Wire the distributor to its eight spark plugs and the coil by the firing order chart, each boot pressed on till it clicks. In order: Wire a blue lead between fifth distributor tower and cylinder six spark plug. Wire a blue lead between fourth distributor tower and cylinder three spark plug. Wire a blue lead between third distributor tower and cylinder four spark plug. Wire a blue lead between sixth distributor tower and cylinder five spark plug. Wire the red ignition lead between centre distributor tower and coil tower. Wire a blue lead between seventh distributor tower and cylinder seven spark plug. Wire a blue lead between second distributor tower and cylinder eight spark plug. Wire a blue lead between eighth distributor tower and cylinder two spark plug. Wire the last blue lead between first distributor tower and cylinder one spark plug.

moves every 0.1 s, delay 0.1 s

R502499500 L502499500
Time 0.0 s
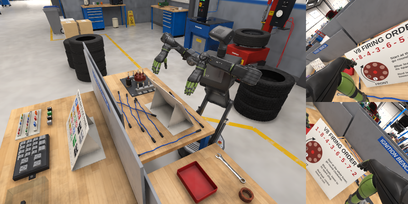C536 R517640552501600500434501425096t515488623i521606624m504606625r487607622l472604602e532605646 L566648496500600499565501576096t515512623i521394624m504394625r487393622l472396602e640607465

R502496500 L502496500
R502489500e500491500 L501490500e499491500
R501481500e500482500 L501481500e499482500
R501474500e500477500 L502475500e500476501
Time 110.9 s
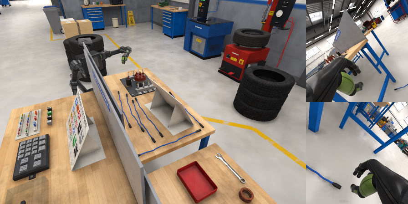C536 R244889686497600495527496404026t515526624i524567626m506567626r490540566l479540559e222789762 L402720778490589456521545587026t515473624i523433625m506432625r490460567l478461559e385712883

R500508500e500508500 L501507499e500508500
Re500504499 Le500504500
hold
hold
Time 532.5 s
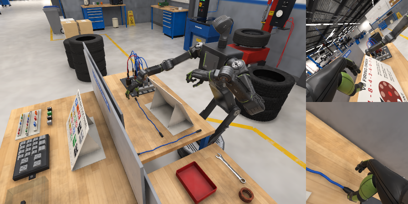C536 R457706557501600500407501464070t515504625i524589626m507589625r490540566l479539559e537658617 L560623474466589530567545441027t515474624i524433625m506432626r490460566l479461559e645642442

R503512502e502503499
R502509501
R501506501
R501503501
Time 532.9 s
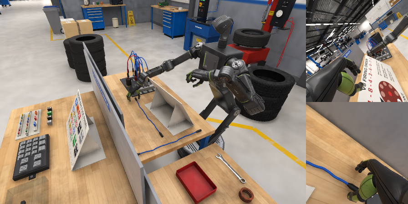C536 R459713557501600500407501464070t515504625i524589626m507589625r490540566l479539559e538660618 L560623473466589530567545442027t515474624i524433625m506432626r490460566l479461559e645642442

hold
hold
Rt500505500i500495500m500494500
Rt500511500i500489500m500488500
Rt500511500i500489500m500488500
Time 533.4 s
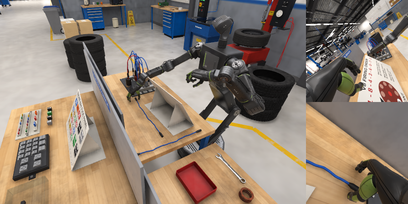C536 R459714557501600501407501464068t515505625i524588626m507588625r490540566l479539559e538660618 L560623473466589530567545441027t515474624i524433625m506432626r490460566l479461559e645642442

Rt500510500i500489500m500488500
Rt500510500i500488500m500488500
Rt500509500i500489500m500494500
Rt500510500m500494500
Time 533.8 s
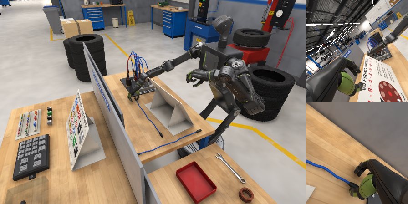C536 R459714557501600501407501464039t515518625i524573626m507571626r490540566l479539559e538660618 L560623473466589530567545441027t515474624i524433625m506432626r490460566l479461559e645642442

Rt500504499i499496499m500496499
Rt501515496i499491498m499490497r500501498l500500498
Rt500506499i500497499m500497499r500501500l501500500
Rt501514496i499494498m500495498r500500498l500501499
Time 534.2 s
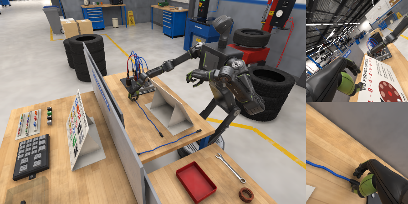C536 R459714557501600501407501464019t515529624i523563625m506563624r490540565l479539559e538660618 L560623473466589530567545441027t515474624i524433625m506432626r490460566l479461559e645642442

Rt499495502i500505501m500504502r500500501l500500501
Rt499493502l500500501
Rt499490503m500505502
Rt500496500m500502500
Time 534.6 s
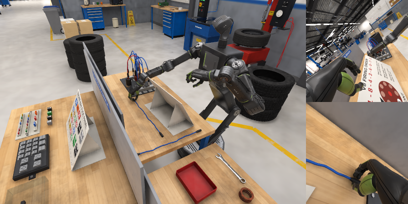C536 R459714557501600501407501464017t515531624i523564625m506564625r490541565l479539559e538660618 L560623473466589530567545441027t515474624i524433625m506432626r490460566l479461559e645642442

Rt500499500
Rt500501500
hold
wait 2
R501500501500497500500
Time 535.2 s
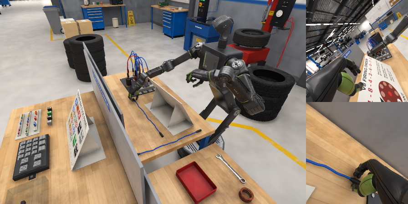C536 R459714557501600501407501464022t515528625i523565625m506566625r490541566l479539559e538660618 L560623473466589530567545441027t515474624i524433625m506432626r490460566l479461559e645642442

R501502501500493501500
R501503501499493501500
R502503501499494500500
R502501501
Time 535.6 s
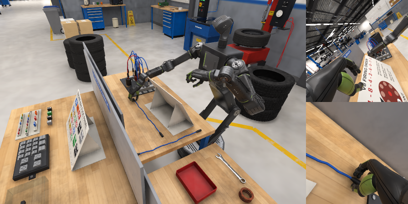C536 R460715557500600500410500456022t515528625i523565625m506566625r490541566l479539559e538660618 L560623473466589530567545441027t515474624i524433625m506432626r490460566l479461559e645642442

R501501501
hold
Rt500499500
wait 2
Rt500505500i500496500m500495500
hold
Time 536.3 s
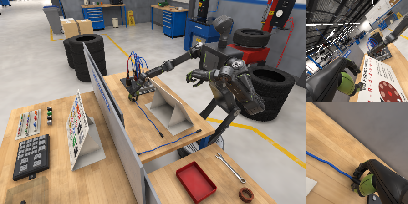C536 R460715557501600500411501454022t515529624i523565625m506566625r490541566l479539559e538660618 L560623473466589530567545442027t515474624i524433625m506432626r490460566l479461559e645642442

Ri500495500m500495500
Rt500506500i500495500m500495500
Ri500495500m500499500
Rt500501500i500495500m500501500
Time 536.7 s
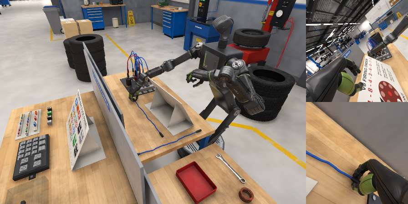C536 R460715557501600500411501454014t515531625i523560625m506560626r490541566l479539559e538660618 L560623473466589530567545441027t515474624i524433625m506432626r490460566l479461559e645642442

Rt501507498i500498499m500497499
Rt501514496i499496498m500493497r500500498l500500498
R501502502t502521493i498493497m499490496r500500497l501500497
Rt502523492i498491497
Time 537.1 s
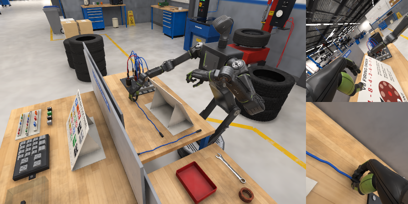C536 R460715557501600500411501454011t515532625i524558625m506560625r490541565l479539559e538660618 L560623473466589530567545442027t515474624i524433625m506432626r490460566l479461559e645642442

Rt502522492m499491496r500500497l501501497
Ri499490496r500500497
Rm500490496l500500498
Rr500500497l500500498
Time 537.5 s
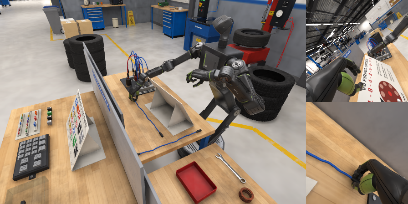C536 R460715557501600500411500454010t515534625i523558625m506559625r490541562l479540555e538660618 L560623473466589530567545442027t515474624i524433625m506432626r490460566l479461559e645642442

hold
R501501501r500501497l500501498 L500499502499500501500
R501499501 L498498502498501503500
R500496501 L497497502497502505500
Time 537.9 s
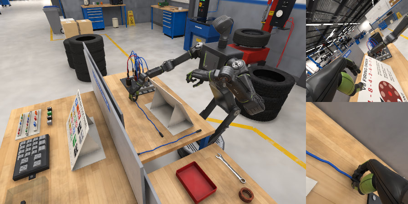C536 R460715557501600500411500454010t515534625i524558625m506559625r490541559l479540553e538660618 L560623473466589530567545441027t515474624i524433625m506432626r490460566l479461559e645642442

R499493501r499501499l500501499 L497497502496502506500
R497488499 L498497502495502506500
R495484497 L498497502495502506500
R493480495500499500500r500501499 L497496503495502507500
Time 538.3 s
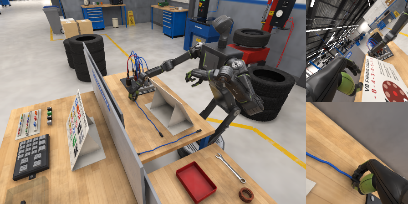C536 R459713557501600500411500454010t515534625i524558625m506559626r490542557l478542551e537659618 L558622473460588526562547437027t515474624i524433625m506432626r490460566l479461559e644643442

R491476494 L496497503495502507500
R490471493500501501500 L495497502495503508500
R490465491 L495496502494503508500
R494459490499502502500 L495496503494502508500
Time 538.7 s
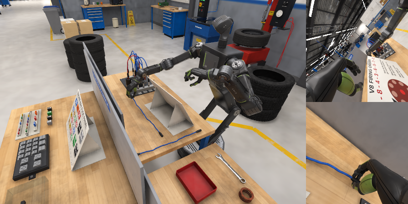C536 R455703554500600500411500454010t515534625i524558625m506559626r490543556l478542551e535654614 L556621474451585521554548431027t515474624i524433625m506432626r490460566l479461559e643644443

R501453489499503503500 L496496503494503509500
R508449488499504503500 L496497503494503509500
R513447486498505503500e494484499 L495496503494503509500
R515446485498506504500 L495497502494503508500
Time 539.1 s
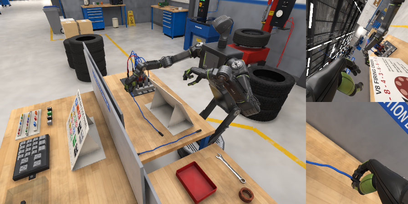C536 R454685549497600499409496458010t515534625i524558625m506559625r490543556l478542551e532647612 L553620474442580516545548425027t515474624i524433625m506432626r490460566l479461559e641646444

R514447488498505504500 L495497502494503508500
R513446489498505504500 L495496502493502509500
R514446489498505504500 L495497503493502509500
R514446489499505504500 L495497503494503508500
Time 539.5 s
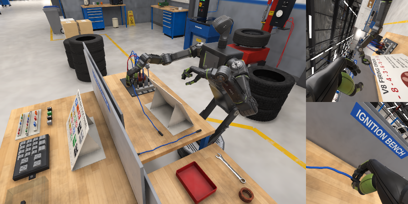C536 R459662542490599497407489466010t515534625i524558625m506559625r490543556l478542551e530640611 L550618474433573511536545419027t515474624i524433625m506432626r490460566l479461559e639648445

R514446490499506504500 L495497503494503508500
R513446489498506504500 L495497502494503509500
R513446489498505504500e500470484 L495497502494503509500
R514446490498505504500e501467485 L495497502494503509500
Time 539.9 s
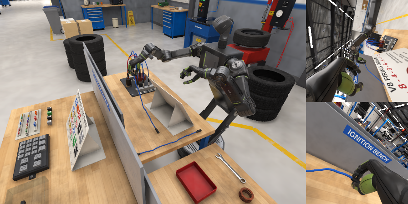C536 R464639537483598496405483475010t515534625i524558625m506559625r490543556l478542551e529630605 L547617474424565508527542413027t515474624i524433625m506432626r490460566l479461559e637650446

R514447492497505503500 L495496503494503508500
R513451493496504502500 L495497503494503508500
R511459497494503501500 L494497502494502509500
R511464499493502501500 L494497502494502509500
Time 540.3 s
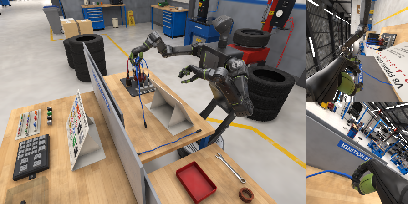C536 R469617532478597493404477482010t515534625i524558625m506559625r490543556l478542551e530617599 L545616475417556506518536409027t515474624i524433625m506432626r490460566l479461559e635652447

R511466501492502501500 L495497503494503508500
R512467502490501500500 L495497503494503508500
R512467503489501499500 L495497502493503509500
R512467504488501499500 L495497502493503509500
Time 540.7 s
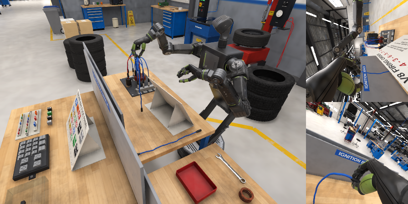C536 R473604531477596484404475487010t515534625i524558625m506559625r490543556l478542551e531611597 L542615475412547505511531406027t515474624i524433625m506432626r490460566l479461559e633654449

R512467504487500499500 L494497502494503508500
R512469506486500498500e500490508 L494497502494503508500
R512469506486500498500e500487513 L494497502494502509500
R512469506487500498500e501488510 L495497503494502509500
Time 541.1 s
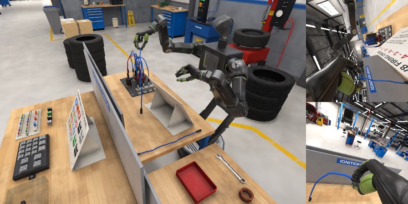C536 R477590531478592467404475493010t515534625i524558625m506559625r490543556l478542551e531606599 L539614475407536505503523403027t515474624i524433625m506432626r490460566l479461559e630656450

R513468506487500499500e501487510 L495497502494503508500
R513469505486500499500e500486510 L494497501494503508500
R513469505486500498500 L492498502495502508500
R512469505486499498500 L491498503495502507500
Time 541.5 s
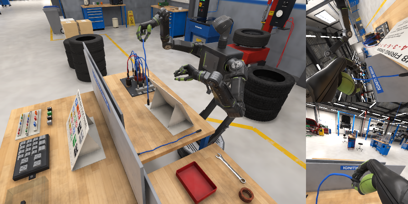C536 R483575532480583448403476499010t515534625i524558625m506559625r490543556l478542551e531600604 L536612475403523507496513401027t515474624i524433625m506432626r490460566l479461559e627658452

R512469505487499498500 L490498503495502506500
R512470505487500498500 L490498502496502505500
R513470505487500499500 L489499503496502505500
R513470505486500499500 L489499503497501504500
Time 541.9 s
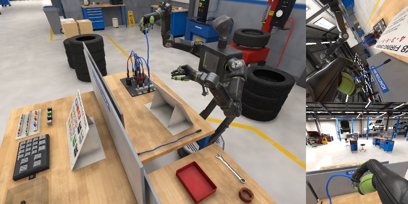C536 R488562533483572432402479503010t515534625i524557625m506559625r490543556l478542551e532597604 L531612476401514509492505400027t515474624i524433625m506432626r490460566l479461559e623659454

R512471505487500499500 L489499503498501503500
R511474505488500498500t503520493m500489495 L489499503498501502500
R509478504490500499500e502492503 L490499503
R508482503492500499500e502492507 L492499502499500501500
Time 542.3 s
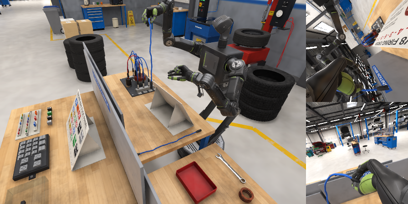C536 R492549534484558420402482507010t515534625i524557625m507559625r490543556l478542551e533594604 L526611476401510510490501401027t515474624i524433625m506432626r490460566l479461559e619659456

R507484504493500499500e502493506 L493500502
R506487504494500499500e501495503 L493499502
R505490503495500500500 L494499502
R503493502 L497499502
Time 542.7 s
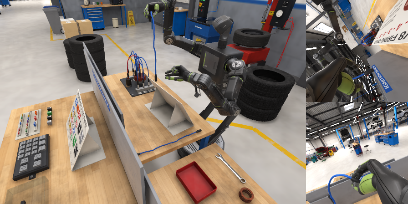C536 R495543534484550415402484509010t515534625i524557625m507559625r490543556l478542551e534591606 L522612476401509510490500401027t515474624i524433625m506432626r490460566l479461559e616658457

R501497502499500500500
hold
R502499501
hold
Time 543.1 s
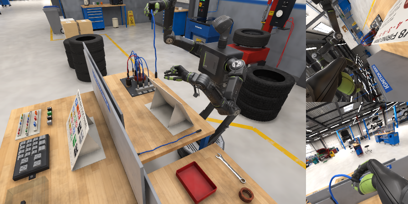C536 R495541534484548414402484510010t515534625i524557625m507559625r490543556l478542551e534591606 L521612477401509510490500401027t515474624i524433625m506432626r490460566l479461559e615658457

hold
hold
L500499502
hold
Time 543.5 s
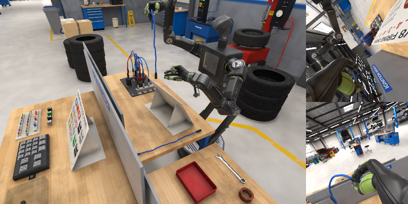C536 R495541534484548414402484510010t515534625i524557625m507559625r490543556l478542551e534591606 L521612477401509510490500401027t515474624i524433625m506432626r490460566l479461559e615658457

L501498502
hold
hold
hold
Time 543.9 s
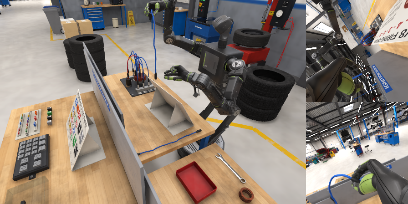C536 R495541534484548414402484510010t515534625i524557625m507559625r490543556l478542551e534591606 L521612477401509510490500401027t515474624i524433625m506432626r490460566l479461559e615658457

hold
hold
hold
hold
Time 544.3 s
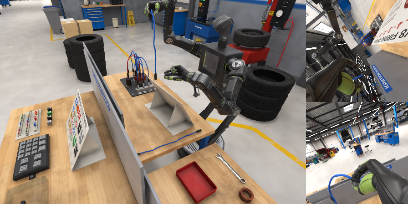C536 R495541534484548414402484510010t515534625i524557625m507559625r490543556l478542551e534591606 L521612477401509510490500401027t515474624i524433625m506432626r490460566l479461559e615658457

hold
Rt504521492
hold
hold
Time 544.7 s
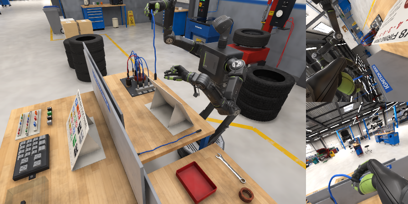C536 R495541534484548414402484510010t515534625i524557625m507559625r490543556l478542551e534591606 L521612477401509510490500401027t515474624i524433625m506432626r490460566l479461559e615658457

hold
hold
hold
hold
